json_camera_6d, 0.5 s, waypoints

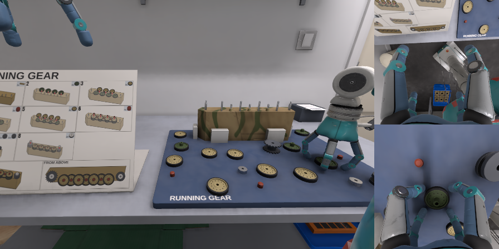R 387 100 432, 0 93 36, -70 26 -67, 62, tips 0 -38 123, 38 0 123, 0 38 123, -38 0 123. L -193 -101 165, 0 93 36, 73 -24 64, 126, tips 0 73 123, 73 0 123, 0 -73 123, -73 0 123. Base. Head -43 21. Camera 1077, 0 -93 -36
{"right": {"position": [0.387, 0.100, 0.432], "rotation": [0.718, 0.249, -0.650, -0.696, 0.257, -0.671], "gripper": 0.062, "thumb": [0.000, -0.038, 0.123], "index": [0.038, 0.000, 0.123], "middle": [0.000, 0.038, 0.123], "ring": [-0.038, 0.000, 0.123]}, "left": {"position": [-0.193, -0.101, 0.165], "rotation": [-0.681, -0.261, 0.684, 0.732, -0.244, 0.636], "gripper": 0.126, "thumb": [0.000, 0.073, 0.123], "index": [0.073, 0.000, 0.123], "middle": [0.000, -0.073, 0.123], "ring": [-0.073, 0.000, 0.123]}, "base": [0.000, 0.000, 0.000], "head": [-0.749, 0.366]}

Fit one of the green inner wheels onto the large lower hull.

{"right": {"position": [0.387, 0.100, 0.432], "rotation": [0.718, 0.249, -0.650, -0.696, 0.257, -0.670], "gripper": 0.046, "thumb": [0.000, -0.030, 0.123], "index": [0.029, 0.000, 0.123], "middle": [0.000, 0.029, 0.123], "ring": [-0.029, 0.000, 0.123]}, "left": {"position": [-0.193, -0.101, 0.165], "rotation": [-0.681, -0.262, 0.684, 0.732, -0.243, 0.636], "gripper": 0.126, "thumb": [0.000, 0.073, 0.123], "index": [0.073, 0.000, 0.123], "middle": [0.000, -0.073, 0.123], "ring": [-0.073, 0.000, 0.123]}, "base": [0.000, 0.000, 0.000], "head": [-0.749, 0.366]}
